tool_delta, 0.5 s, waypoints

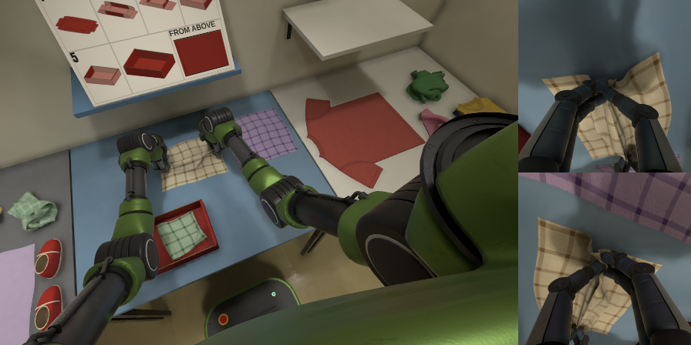R -175 812 576, 0 100 0, 73 0 -69, 0, tips 0 -9 145, 12 3 146, -12 2 146. L -362 812 503, 0 100 0, 0 0 100, 0, tips 0 6 145, 12 -3 146, -12 -3 146. Base. Camera 842, 0 87 50, 100 0 0

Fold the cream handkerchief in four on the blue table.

R489531467500500496501t500526485i500481490m500481489 L486466468501501503500t500475485i500518490m500519489 B500500500
